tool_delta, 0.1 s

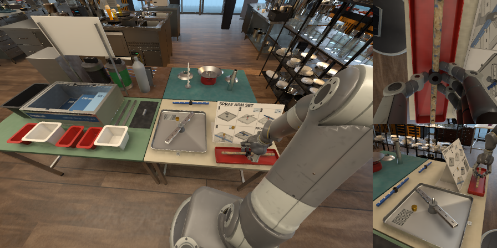R 400 737 357, 0 100 9, 4 -9 100, 26, tips 0 -26 176, 30 17 177, 0 24 179, -30 17 177. Base. Camera 789, 0 78 63, 100 0 0

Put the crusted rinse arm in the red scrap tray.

R500499521500500500485t500514495i500495499m500488497r500496499
